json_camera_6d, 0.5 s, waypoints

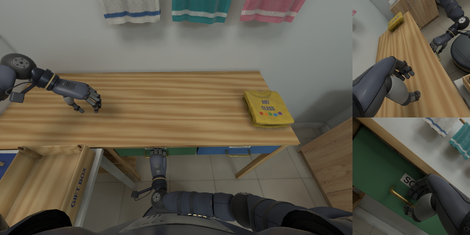R -108 199 749, -10 -12 99, -11 -99 -13, 24, tips 15 26 123, 21 67 125, 5 63 124, -12 67 121, -27 70 109. L -349 -31 576, 0 59 81, -99 10 -7, 40, tips 15 -19 124, 21 -74 125, 4 -74 125, -12 -75 122, -27 -77 109. Base. Head 0 54. Camera 1403, 0 -58 -81
{"right": {"position": [-0.108, 0.199, 0.749], "rotation": [-0.990, 0.116, -0.082, -0.105, -0.986, -0.127], "gripper": 0.024, "thumb": [0.015, 0.026, 0.123], "index": [0.021, 0.067, 0.125], "middle": [0.005, 0.063, 0.124], "ring": [-0.012, 0.067, 0.121], "little": [-0.027, 0.070, 0.109]}, "left": {"position": [-0.349, -0.031, 0.576], "rotation": [0.119, 0.803, -0.584, -0.993, 0.098, -0.068], "gripper": 0.040, "thumb": [0.015, -0.019, 0.124], "index": [0.021, -0.074, 0.125], "middle": [0.004, -0.074, 0.125], "ring": [-0.012, -0.075, 0.122], "little": [-0.027, -0.077, 0.109]}, "base": [0.000, 0.000, 0.000], "head": [0.001, 0.949]}

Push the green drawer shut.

{"right": {"position": [-0.107, 0.201, 0.749], "rotation": [-0.990, 0.118, -0.080, -0.108, -0.987, -0.122], "gripper": 0.031, "thumb": [0.015, 0.026, 0.124], "index": [0.021, 0.066, 0.125], "middle": [0.003, 0.076, 0.127], "ring": [-0.012, 0.068, 0.122], "little": [-0.028, 0.070, 0.109]}, "left": {"position": [-0.349, -0.031, 0.577], "rotation": [0.119, 0.802, -0.585, -0.993, 0.098, -0.068], "gripper": 0.040, "thumb": [0.015, -0.019, 0.124], "index": [0.021, -0.074, 0.126], "middle": [0.004, -0.075, 0.125], "ring": [-0.012, -0.075, 0.122], "little": [-0.027, -0.076, 0.109]}, "base": [0.000, 0.000, 0.000], "head": [0.002, 0.948]}
